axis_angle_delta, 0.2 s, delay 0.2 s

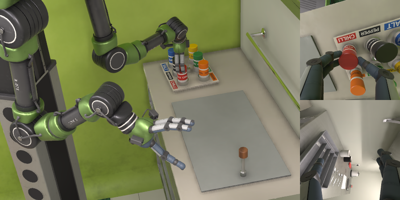R 530 -261 404, 98 -6 -20, 20 -2 98, 126, tips 0 -75 146, 12 74 147, -12 74 147. L 270 611 93, 1 -3 -100, -16 99 -3, 34, tips 0 24 143, 12 -26 146, -12 -28 145. Base. Camera 836 -1209 1246, -31 76 -57, 95 31 -10

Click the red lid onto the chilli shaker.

right position: 0.1 0.3 0.1; rotation: -0.98 -0.15 0.16 0.2; index: 0.0 0.0 0.0; middle: 0.0 0.0 0.0
left position: 0.0 -0.1 -1.3; rotation: -0.80 0.59 0.09 0.6; gripper: 1.9; thumb: 0.0 -3.3 -1.7; index: 0.0 2.8 -1.1; middle: 0.0 2.8 -1.0
base: 0.0 0.0 0.0
